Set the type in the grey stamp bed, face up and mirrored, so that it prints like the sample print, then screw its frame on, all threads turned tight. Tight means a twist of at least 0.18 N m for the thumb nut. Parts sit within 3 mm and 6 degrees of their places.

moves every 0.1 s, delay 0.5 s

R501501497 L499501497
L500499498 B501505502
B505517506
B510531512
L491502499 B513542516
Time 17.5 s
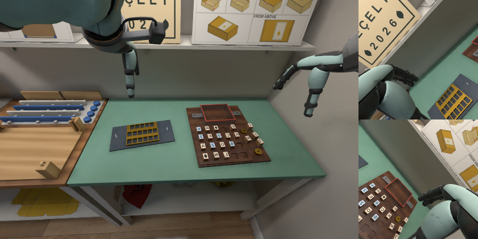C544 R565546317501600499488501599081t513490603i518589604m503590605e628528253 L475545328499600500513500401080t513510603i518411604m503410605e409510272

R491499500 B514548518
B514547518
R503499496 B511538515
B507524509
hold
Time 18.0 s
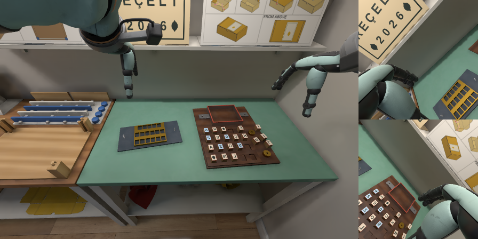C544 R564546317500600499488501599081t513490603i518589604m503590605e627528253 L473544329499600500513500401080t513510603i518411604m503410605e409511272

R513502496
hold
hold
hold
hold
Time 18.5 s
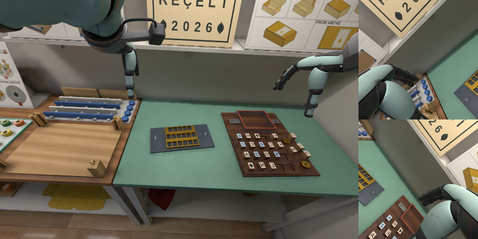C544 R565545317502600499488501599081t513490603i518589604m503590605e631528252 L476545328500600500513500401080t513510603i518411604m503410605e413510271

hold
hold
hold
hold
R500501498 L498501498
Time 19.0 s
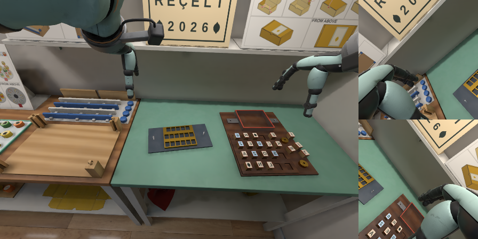C544 R565546317501600499488501599081t513490603i518589604m503590605e628528253 L474545328500600500513500401080t513510603i518411604m503410605e409511272

hold
Ri501500500m501500500
R502500497i502500500
Rm502500500
hold
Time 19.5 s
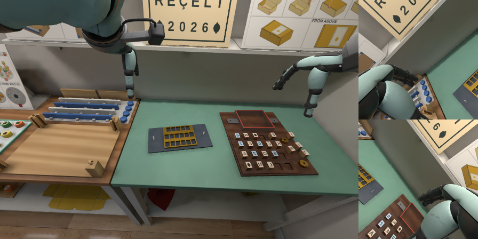C544 R565546317501600499488501599081t513490603i518589604m503590605e627528253 L475545328499600500513500401080t513510603i518411604m503410605e409510272

hold
hold
hold
R505512496t500503501i500494501m500496500 L489500496
R510525496500501500500t500509501i500488501m500491500 L476500494
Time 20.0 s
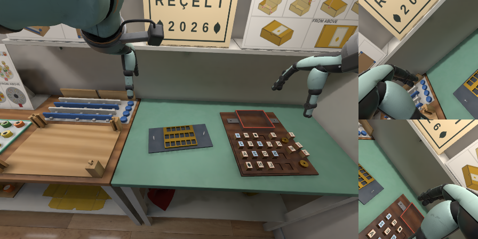C544 R565546317501600499488501599081t513490603i520589604m505590605e628528253 L474545328499600500513500401080t513510603i518411604m503410605e409511272

R513535495500502500500t500511501i500486501m500488500 L465500493
R514542494501502500500t500512500i500489500m500488500 L458500492
R515548495501502500500t500511500i500489500m500488500 L453500492
R516551495501502501500t500511500i500489500m500488500 L451499492
R517552496501502501500t500512500i500489500m500488500 L450500492
R517553496501502500500t500511500i500495500m500495500 L450500492
R516553496501502500500t500503500i500496500m500495500 L450500492
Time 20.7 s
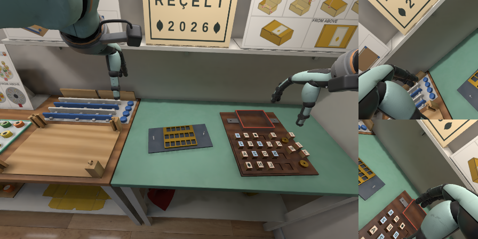C544 R567556317502600498489502599069t513498605i520577606m506581605e628523244 L465545327499600500513500401080t513510603i518411604m503410605e401512267

R515552497501502500500t500503500m500496500 L451500492
R512549497501502500500i500497499m500498499 L455500492
R509544497501503500500t501510498i500495499m500495499 L461500493
R505534498t500502500i500499500m500499500 L469499495
R503525498i500502500 L478500496
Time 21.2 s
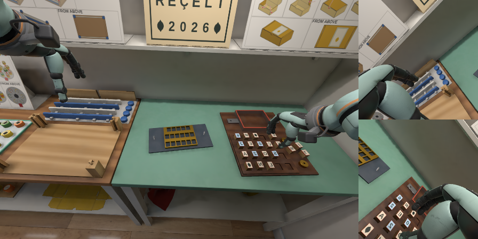C544 R575586316501600499493501600035t513516605i520562606m505564605e627517239 L436545324500600500512500401080t513510603i518411604m503410605e381520248

R502514498501501500500 L489500497
hold
L500500498
hold
hold
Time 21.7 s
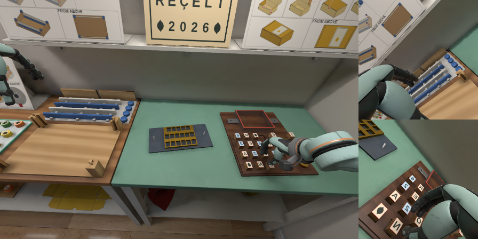C544 R579608316500600499496501600024t513521604i520557605m505559605e630529245 L416545321500600500513500401080t513510603i518411604m503410605e375523236

hold
L501499497
R503500497
L500500497
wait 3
R502506498
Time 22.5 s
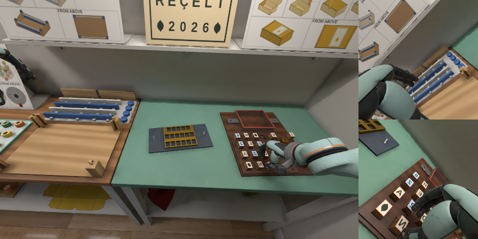C544 R579611316500600499497501600028t513519605i520560605m505560605e631532246 L413545321499600500513500401080t513510603i518411604m503410605e375523235

R501511498
R501508498
hold
hold
R502507498
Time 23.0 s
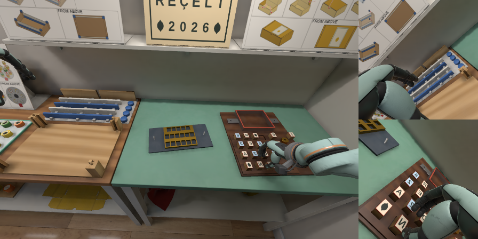C544 R579611316500600499497501600029t513519605i520560605m505560605e631532246 L413545320499600500513500401080t513510603i518411604m503410605e375523234

R503513499501500500500
R503513499
R502510498
R501506497
hold
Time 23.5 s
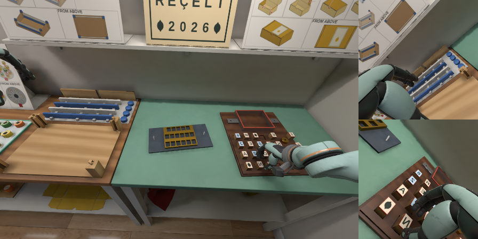C544 R579614316500600499497501600029t513519605i520560605m505560605e632535247 L413545320499600500513500401080t513510603i518411604m503410605e375523234

R502503498m500501501
hold
Rm500502501
hold
Rt500503500i500499501m500499501
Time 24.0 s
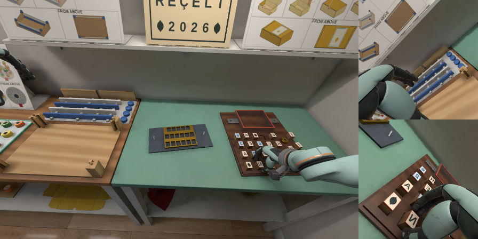C544 R579619317500600500496500600028t513519605i520560605m505559605e632540248 L413545320499600500513500401080t513510603i518411604m503410605e375523235

Rt500506500i500496500m500495500
R502504497
R502505498t500505500i500494500m500495500
R502504498t500500499m500501500
R502503498t500503499i501500500m500501500
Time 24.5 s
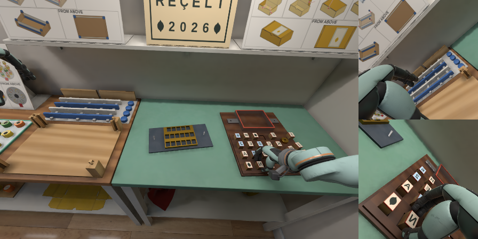C544 R579619317500600501496499600029t513519605i520560605m505560605e633540248 L413545321500600500513500401080t513510603i518411604m503410605e375523235

R502501498t500509498i500499499m500498499
R502493498t501516496i499496498m500496499
R501484498t501519495i499493498m500493498
R496481500t501512497i499495499m500494498
R489484504i499494499
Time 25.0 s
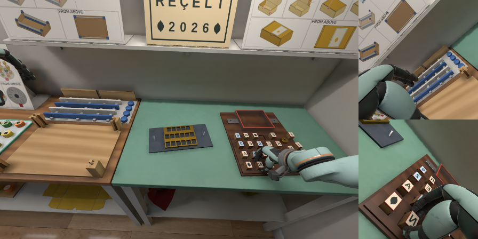C544 R579619317501600501496499600021t513521605i520555606m505554605e633540249 L413545321500600500513500401080t513510603i518411604m503410605e375523235

R477492510501499500500
R466498516
R459501520500499501500
R455501521500498501500
R454501521t501513496i499493498m500493497
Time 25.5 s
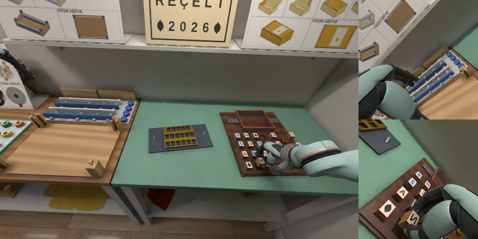C544 R577613317500600500496500600019t513524605i520556605m505556605e632536248 L413545320499600500513500401080t513510603i518411604m503410605e375523234

R453501521501499500500t501515496i499492498m500492497
R453501520501498500500t501516495i499492497m500491496
R454501520m499491497
R455501521501499500500
R454501521501499500500
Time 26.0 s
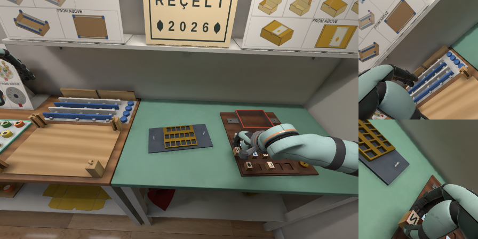C544 R556612328500600500494500600019t513524605i520556606m505555605e627558264 L413545320499600500513500401080t513510603i518411604m503410605e375523234

R454501521501499500500
R455501520501499501500
R455501520501499501500
R456501520501499501500
R459501519501499501500
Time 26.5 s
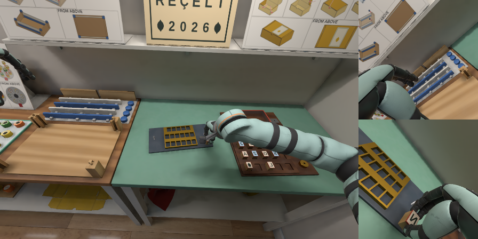C544 R531612341500600500491500600019t513524605i520556605m505555605e606573285 L413545320499600500513500401080t513510603i518411604m503410605e375523234

R463501517501499501500
R471501514501499500500
R480501510501499501500
R490501504
R499501500
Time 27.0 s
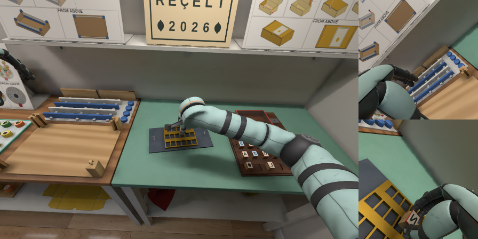C544 R506613353500600499489501599019t513524605i520556605m505555605e581576297 L413545320499600500513500401080t513510603i518411604m503410605e375523234

Rt500511497i500495499m500494498
hold
R502500498500500500500
R503500500500497499500e493496502
R505501502501494499500e495495502
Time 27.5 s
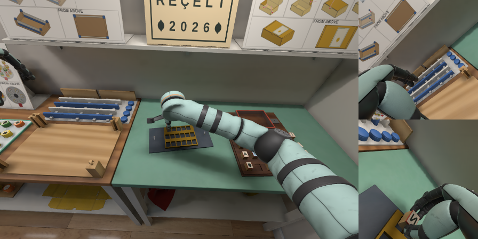C544 R493613359500600500487500599019t513524605i520556605m505555605e565575301 L413545320500600500513500401080t513510603i518411604m503410605e375523234

R505506502e493501500
R503512499500498500500
R501511497
R501506497
R501505497
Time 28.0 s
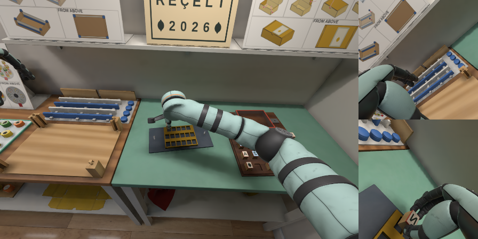C544 R494613360501600501484500599019t513523605i520556605m505555605e566574301 L413545320500600500513500401080t513510603i518411604m503410605e375523234

R501506497
Rt500514496m500493497
R502505498t500515496i499493499m500492497
R502504498t501517495i499492498
hold
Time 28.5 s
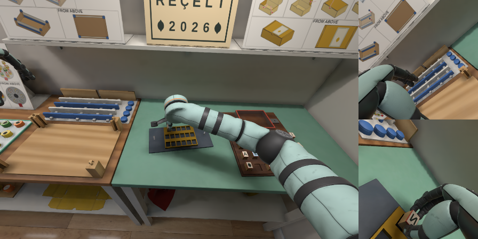C544 R494617361501600501480499598019t513523605i520556605m505555605e567576300 L413545320500600500513500401080t513510603i518411604m503410605e375523234

Ri499493498
R502504498
R502505498
hold
R502505498
hold
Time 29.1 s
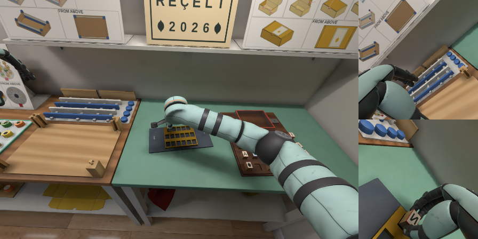C544 R494618361501600501480499598019t513523605i520555605m505554604e566576301 L413545320500600500513500401080t513510603i518411604m503410605e375523234

hold
R502497497
R502490497
R501491498t500514496i499494498m500493497
R501495497t500512497i499495499m500494498
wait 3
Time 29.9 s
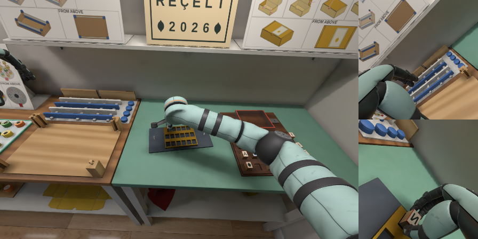C544 R494618361501600501480499598019t513523605i520555605m505555605e566576300 L413545320500600500513500401080t513510603i518411604m503410605e375523234

hold
R501501497
hold
hold
hold
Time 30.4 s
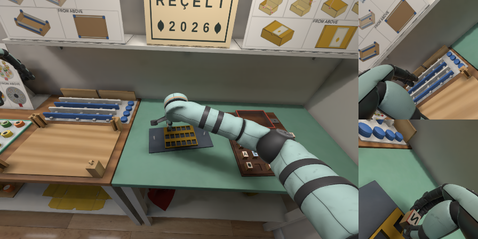C544 R494615361501600501481499598019t513523605i520556605m505555605e567575301 L413545320500600500513500401080t513510603i518411604m503410605e375523234

R501504496499501501500
R501506496499502501500
R501505497
R501503497
R502504497
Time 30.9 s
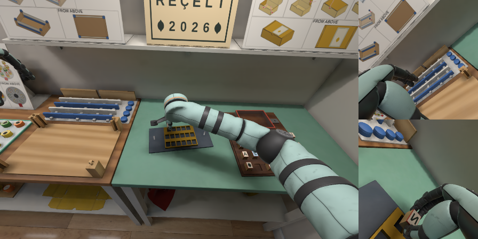C544 R494616361501600501481499598019t513523605i520556605m505555605e567575300 L413545320500600500513500401080t513510603i518411604m503410605e375523234

R502506497
hold
hold
hold
R501501497t500506499i500497499m500497499
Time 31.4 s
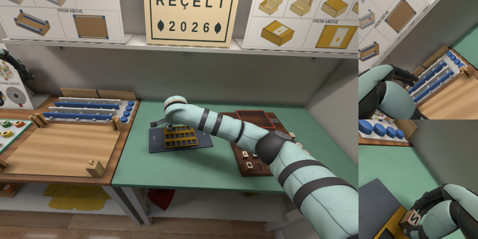C544 R494618360500600500482500598019t513523605i520556605m505555605e566577300 L413545320500600500513500401080t513510603i518411604m503410605e375523234

R501502497t500499500i500499500m500499500
Ri500501500m500501500
R501502497t500499500i500502500m500502500
R501501497t500498500i500503500m500502500
R502499497t500497500i500503500m500503500
R502496497t500495500i500503500m500503500
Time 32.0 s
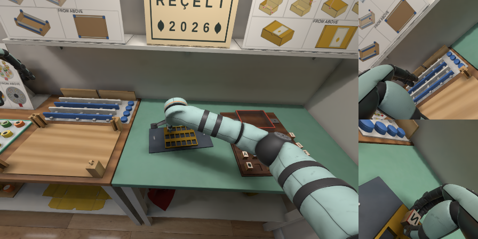C544 R494620360500600500482500598020t513523605i520556605m505555605e566578300 L413545320500600500513500401080t513510603i518411604m503410605e375523234

R501491497i500501500
R501487497t500499500
R503485496
R512488493500501500500
R524494490
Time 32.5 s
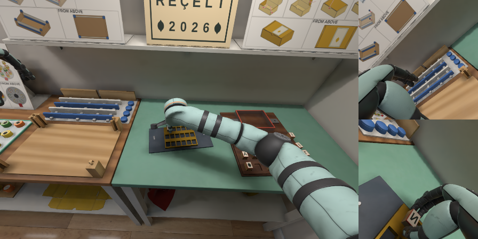C544 R494620360500600500482500598025t513521605i520559606m505558605e566578300 L413545320500600500513500401080t513510603i518411604m503410605e375523234

R537498487500502500500
R545500484e535501492
R549501482499502500500e538499489
R550501482499503500500
R549500482499503500500
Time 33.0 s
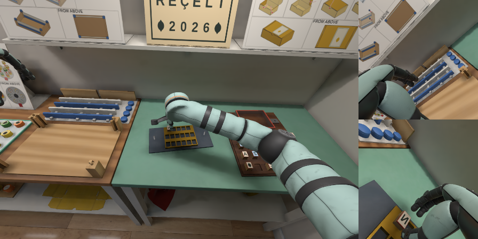C544 R496614359500600501483500598030t513518605i520560605m505560605e569575300 L413545320500600500513500401080t513510603i518411604m503410605e375523234

R549501481499502500500
R549501482499502500500
R550501482499503499500
R550501482
R550501482500502500500
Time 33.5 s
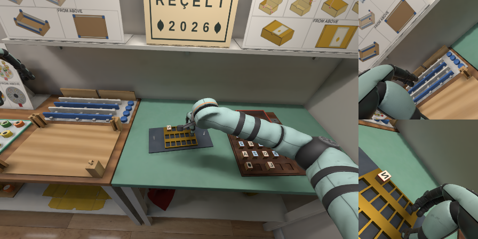C544 R519613351500600501486499599030t513518605i520560605m505560605e592575294 L413545320500600500513500401080t513510603i518411604m503410605e375523234

R550501482500503500500
R550501482499503500500
R550501483499503500500
R549501483
R547501483500502500500
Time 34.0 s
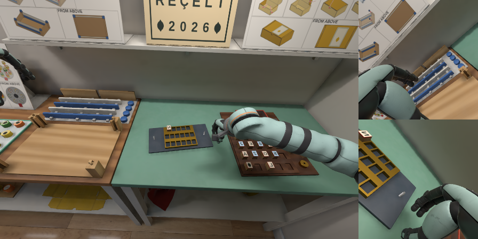C544 R548613341500600501490499600030t513518605i520560605m505560605e619567274 L413545320500600500513500401080t513510603i518411604m503410605e375523234

R544501484500503500500
R537500486500503499500
R528500489
R516500493
R507500496
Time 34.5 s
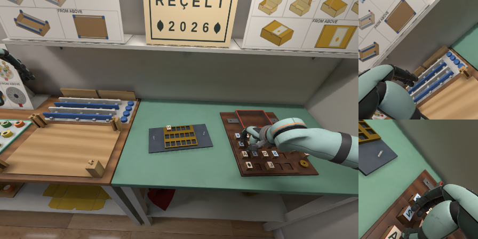C544 R572614333500600500494500600030t513518605i520560605m505560605e630553258 L413545320500600500513500401080t513510603i518411604m503410605e375523234

R503501497501501500500
hold
hold
R501505498
R500511497
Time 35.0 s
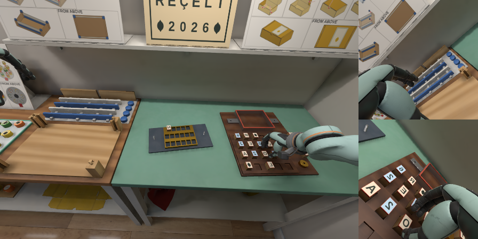C544 R588614328500600500497500600030t513518605i520560605m505560605e632537248 L413545320499600500513500401080t513510603i518411604m503410605e375523234

R501513497500500500500
R502510498
hold
hold
R502501497
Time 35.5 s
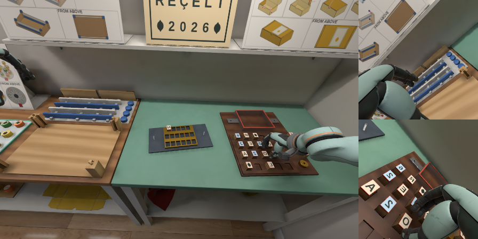C544 R588615328500600500497500600030t513518605i520560605m505560605e632538248 L413545320499600500513500401080t513510603i518411604m503410605e375523234

hold
Rt500504500i500497500m500497500
Rt500506500i500494500m500495500
R501501498t500506500m500495500
Rt500505500i500494500m500495500
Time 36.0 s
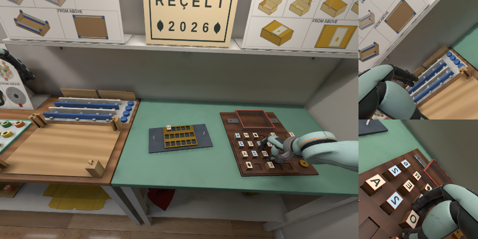C544 R588619328500600500497500600030t513518605i520560605m505560605e633541248 L413545320499600500513500401080t513510603i518411604m503410605e375523234

Rt500503499i500498499m500498499
R502500497t501510497i499495498m500496498
R502498497t502516495i499493497m500494497
R502489497t502517495i499492498m499493497
R501481497i499491498m499492497
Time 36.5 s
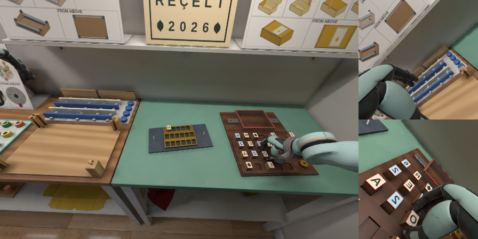C544 R588619328500600500497500600022t513522605i520556606m505557606e633542248 L413545320499600500513500401080t513510603i518411604m503410605e375523234

R495481500
R487486503501500500500
R475493508501499500500e497540527 Le504503517
R464498513500499500500
R456501515500498500500
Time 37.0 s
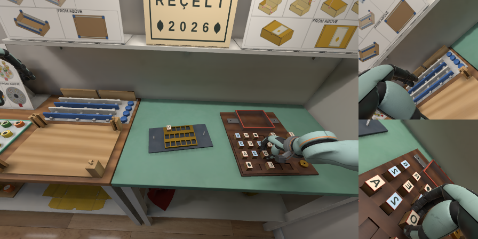C544 R588617327500600500497500600019t513524604i520555605m506555605e632540248 L413545320499600500513500401080t513510603i518411604m503410605e375523234

R453502515
R452501516501499500500
R452500516501499500500
R453500516501498500500
R453501516
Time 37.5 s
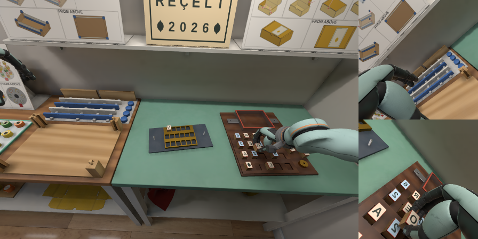C544 R577611332500600500496500600019t513523604i520555605m505555605e631547255 L413545321499600500513500401080t513510603i518411604m503410605e375523234

R453501515501499501500
R452501515501499501500
R453501516500498500500
R453501516
R453501515501499501500
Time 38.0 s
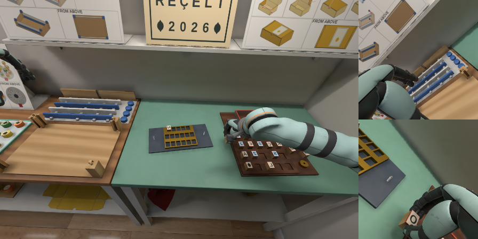C544 R551611342500600500493500600019t513523604i520555605m505555605e618566276 L413545320499600500513500401080t513510603i518411604m503410605e375523234

R454501515501499501500
R457501514501499500500
R462501512501499500500
R471501509501499501500
R479501506
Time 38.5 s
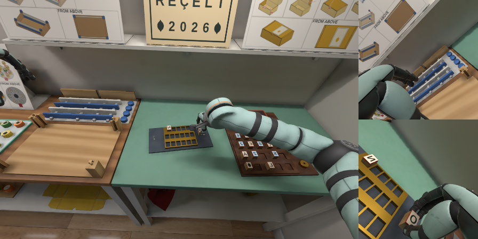C544 R525612351501600499490501599019t513523604i520555605m505555605e595574292 L413545320499600500513500401080t513510603i518411604m503410605e375523234

R490501503
hold
hold
hold
hold
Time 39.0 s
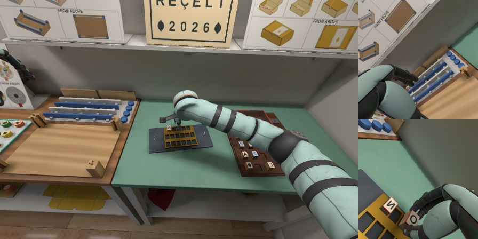C544 R502612359501600500487500599019t513523604i520555605m505555605e573575300 L413545320499600500513500401080t513510603i518411604m503410605e375523234

hold
R502508498
R502515499
R501512498
R501506497
